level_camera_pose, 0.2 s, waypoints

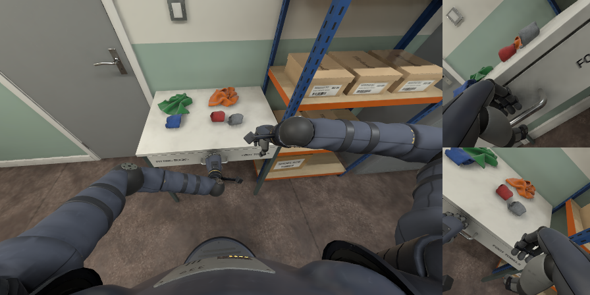R 144 444 343, 0 100 0, -14 0 99, 35, tips 15 22 124, 21 72 125, 4 71 125, -13 72 122, -27 74 109. L -23 681 427, -4 87 50, 7 50 -86, 26, tips 15 -26 124, 21 -67 126, 4 -68 125, -13 -69 122, -28 -71 109. Base. Head -5 52. Camera 1406, 0 79 62, 100 0 0
R536611336500600500486500599035t500500500i500500500m500500500r500500500l500500500 L494670357496587550507550414026t500500500i500500500m500500500r500500500l500500500 B500500500 E500500

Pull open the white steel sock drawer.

Ri500501500m500501500l499500500 L494672358495587550508550414026r500499500 B501500500
